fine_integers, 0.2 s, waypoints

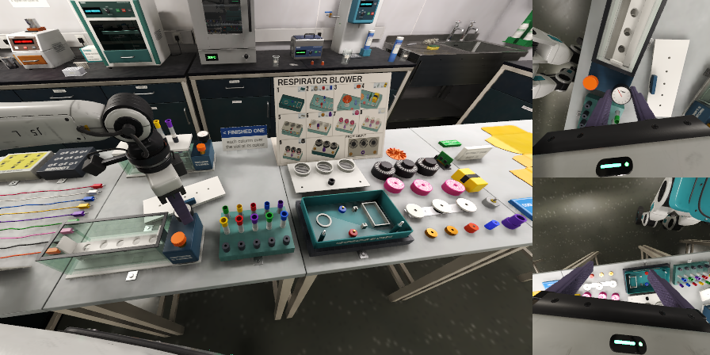R 320 -380 367, 0 0 -100, 0 100 0, 128. L 385 265 112, 0 -1 -100, 70 71 -1, 43. Base. Head 9 46. Camera 149 13 515, 69 11 -71, 16 -99 0
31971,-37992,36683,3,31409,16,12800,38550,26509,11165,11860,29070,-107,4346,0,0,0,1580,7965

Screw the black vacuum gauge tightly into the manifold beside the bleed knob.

31999,-37986,36672,2,31413,15,12800,38649,26526,11165,11867,29067,-107,5846,1,0,0,1591,7963
